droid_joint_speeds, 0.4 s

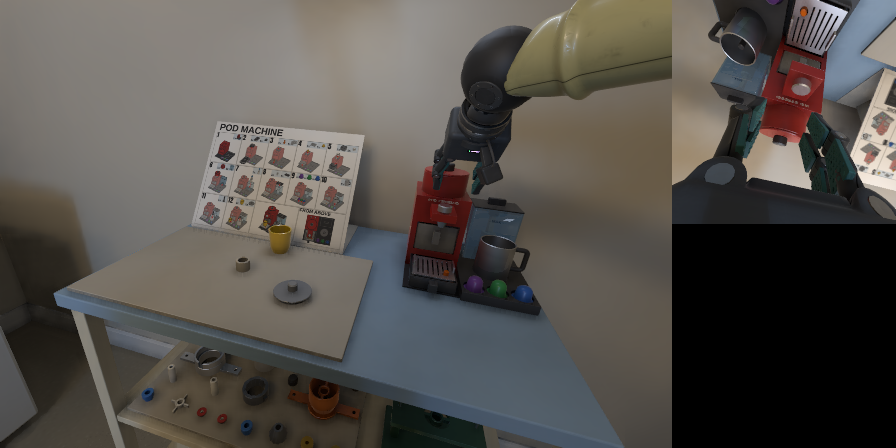R joints 128 56 52 109 -117 -51 66, 862 -342 228, 74 -3 -67, 4 100 -1, 55. Torso joints 547. Camera 279 -238 341, 91 18 -38, 22 -97 7

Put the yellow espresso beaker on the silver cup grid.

[-0.16, -0.32, 0.10, 0.14, -0.29, -0.14, 0.57, 0.40, 0.001]
